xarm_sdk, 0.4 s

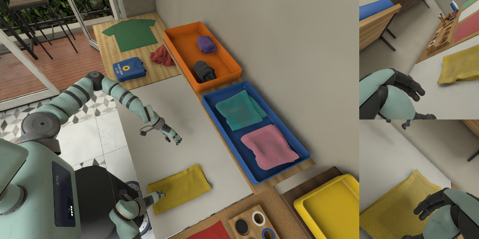R 341 -81 837, 9 9 -99, 100 -1 9, 37, tips 13 14 104, 18 64 105, 3 64 105. L 515 120 897, 12 -24 -96, -68 68 -26, 34, tips 13 -16 105, 18 -63 105, 4 -63 106. Base. Camera 405 -198 1696, 21 46 -86, 92 -39 1
right.set_servo_cartesian([341.4, -80.8, 837.2, 174.8, -4.9, 90.2])
right.set_gripper_position(391)
right.move_thumb(12.6, 14.5, 104.0)
right.move_index(18.0, 64.0, 105.2)
right.move_middle(3.3, 64.2, 105.4)
left.set_servo_cartesian([515.2, 120.3, 897.3, -165.0, -4.8, -136.2])
left.set_gripper_position(357)
left.move_thumb(12.7, -16.3, 104.5)
left.move_index(18.2, -62.6, 105.3)
left.move_middle(3.6, -62.9, 105.7)
base.move(0.0, 0.0, 0.0)

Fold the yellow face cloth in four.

right.set_servo_cartesian([329.0, -78.6, 833.1, 174.6, -5.0, 88.5])
right.set_gripper_position(394)
right.move_thumb(12.7, 14.8, 104.0)
right.move_index(17.9, 64.1, 105.2)
right.move_middle(3.4, 63.9, 105.3)
left.set_servo_cartesian([515.6, 120.8, 897.2, -165.0, -4.8, -136.2])
left.move_thumb(12.7, -16.9, 104.5)
left.move_index(18.1, -62.7, 105.3)
left.move_middle(3.6, -63.0, 105.6)
base.move(0.0, -0.1, 0.0)
